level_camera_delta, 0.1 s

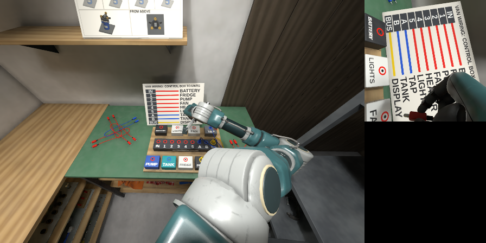R 64 523 473, 32 89 32, -67 -3 74, 0, tips 16 37 124, 19 58 125, 6 45 62, -11 43 56, -22 42 51. Base. Head -54 49. Camera 1521, 0 76 65, 100 0 0

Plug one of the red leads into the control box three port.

R461511469513499487500t504519493i500481492r500500500l501499501 B500500500
